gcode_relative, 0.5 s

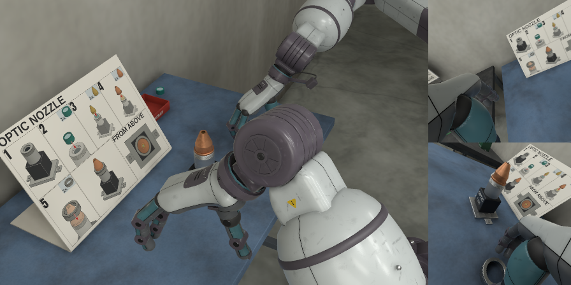R 640 -120 843, -1 0 -100, 85 52 -1, 61, tips 22 18 153, 33 99 155, 9 100 154. L 626 497 1097, 0 0 -100, -100 0 0, 119, tips 21 14 152, 30 -130 154, 6 -130 154. Base. Camera 465 975 1674, 21 -76 -61, -97 -24 -3

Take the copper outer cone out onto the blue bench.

T1 G91 G1 X3.5 Y5.9 Z89.7 A0.0 B0.0 C0.0 S60.8
T1 M100 (thumb) -0.4 -7.5 0.5
T1 M100 (index) 0.0 2.6 0.0
T1 M100 (middle) 0.5 2.3 0.0
